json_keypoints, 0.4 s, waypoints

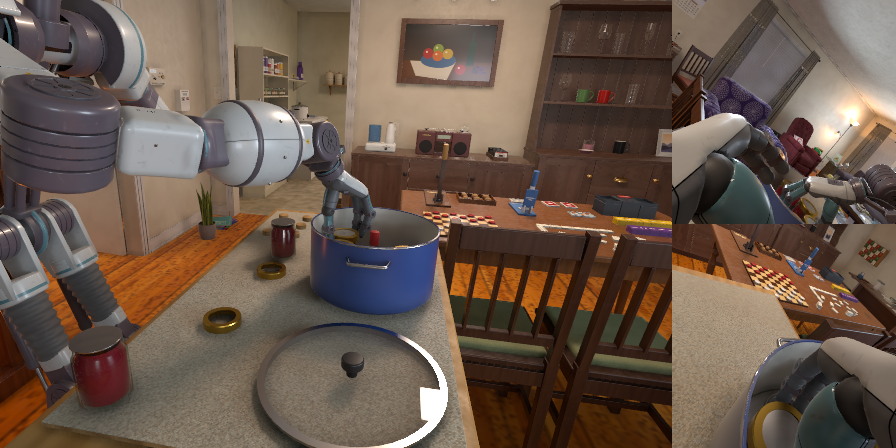R 733 64 119, 0 2 -100, 68 73 1, 67, tips 20 12 153, 33 100 155, 9 99 155. L 600 332 263, -1 -97 -25, -98 6 -16, 85, tips 21 -5 153, 33 -110 154, 9 -110 154. Base. Camera 838 -847 442, -13 94 -32, 99 15 4
{"right": {"points": [733.5, 61.8, 238.7, 703.4, 32.0, 118.3, 762.7, 95.6, 119.1], "thumb": [20.4, 12.0, 153.3], "index": [33.4, 99.6, 154.9], "middle": [8.5, 99.2, 155.3]}, "left": {"points": [601.2, 447.7, 293.6, 548.0, 334.5, 254.7, 651.2, 328.6, 271.9], "thumb": [21.2, -5.0, 152.9], "index": [33.4, -110.1, 154.4], "middle": [8.7, -110.3, 154.4]}, "base": [0.0, 0.0, 0.000]}

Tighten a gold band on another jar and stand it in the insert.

{"right": {"points": [731.6, 61.3, 289.7, 700.4, 26.2, 169.2, 762.1, 100.4, 170.2], "thumb": [20.2, 8.9, 153.3], "index": [33.3, 105.9, 154.9], "middle": [8.5, 106.5, 155.3]}, "left": {"points": [601.1, 447.7, 294.0, 548.0, 334.6, 255.0, 650.9, 328.6, 272.2], "thumb": [21.1, -5.1, 152.9], "index": [33.4, -110.5, 154.4], "middle": [8.7, -110.5, 154.4]}, "base": [-0.1, 0.0, 0.000]}
